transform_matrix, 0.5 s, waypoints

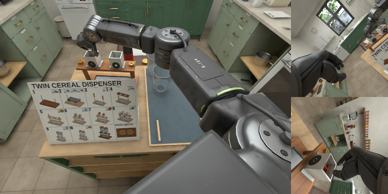R 768 -124 259, 47 -31 -83, 63 77 7, 8, tips 13 25 104, 13 54 105, 6 37 62, -8 34 56, -18 33 50. L 573 332 454, 36 -11 -93, -79 50 -36, 16, tips 13 -25 105, 20 -53 105, 5 -54 106, -8 -34 55, -18 -33 50. Base. Head -33 52. Camera 119 -38 636, 52 -33 -79, -54 -84 0
right matrix: -0.619 0.631 0.468 0.768 0.557 0.773 -0.305 -0.124 -0.554 0.072 -0.829 0.259; gripper: 0.008; thumb: 0.013 0.025 0.104; index: 0.013 0.054 0.105; middle: 0.006 0.037 0.062; ring: -0.008 0.034 0.056; little: -0.018 0.033 0.050
left matrix: -0.500 -0.789 0.356 0.573 -0.862 0.495 -0.111 0.332 -0.089 -0.363 -0.928 0.454; gripper: 0.016; thumb: 0.013 -0.025 0.105; index: 0.020 -0.053 0.105; middle: 0.005 -0.054 0.106; ring: -0.008 -0.034 0.055; little: -0.018 -0.033 0.050
base: 0.000 0.000 0.000
head: -0.567 0.908

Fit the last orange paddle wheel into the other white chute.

right matrix: -0.522 0.828 0.203 0.678 0.852 0.516 0.086 -0.158 -0.034 0.218 -0.975 0.282; gripper: 0.005; thumb: 0.012 0.026 0.105; index: 0.013 0.052 0.106; middle: 0.006 0.037 0.063; ring: -0.008 0.034 0.055
left matrix: -0.499 -0.789 0.358 0.572 -0.862 0.495 -0.110 0.331 -0.091 -0.364 -0.927 0.455; gripper: 0.017; thumb: 0.013 -0.024 0.105; middle: 0.005 -0.053 0.106
